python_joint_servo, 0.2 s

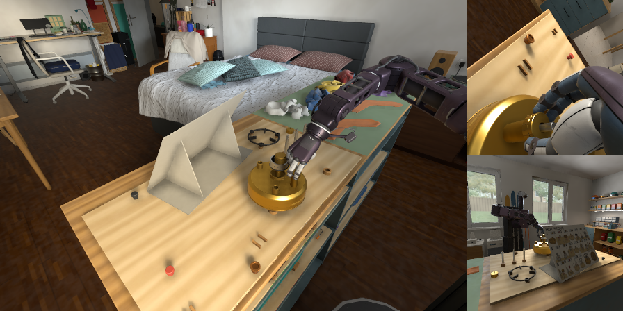R joints 111 65 -117 120 86 -41 -8, 465 -173 145, 18 -11 -98, 49 87 -1, 22, tips 12 22 104, 20 56 105, 5 57 105, -8 34 49, -18 33 44. Torso joints 681. Base. Camera 518 374 573, 20 -79 -58, -97 -24 -1
arm.servo_j([1.932, 1.127, -2.048, 2.093, 1.501, -0.710, -0.140])
arm.gripper.move(0.022)
arm.move_thumb(0.012, 0.022, 0.104)
arm.move_index(0.020, 0.056, 0.105)
arm.move_middle(0.005, 0.057, 0.105)
arm.move_ring(-0.008, 0.034, 0.049)
arm.move_little(-0.018, 0.033, 0.044)
torso.move(0.681)
base.move(0.000, 0.000, 0.000)

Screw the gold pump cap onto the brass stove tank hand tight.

arm.servo_j([1.918, 1.092, -2.027, 2.206, 1.095, -0.874, 0.553])
arm.gripper.move(0.008)
arm.move_thumb(0.014, 0.035, 0.101)
arm.move_index(0.019, 0.048, 0.103)
arm.move_middle(0.005, 0.051, 0.102)
arm.move_ring(-0.008, 0.034, 0.048)
arm.move_little(-0.018, 0.034, 0.043)
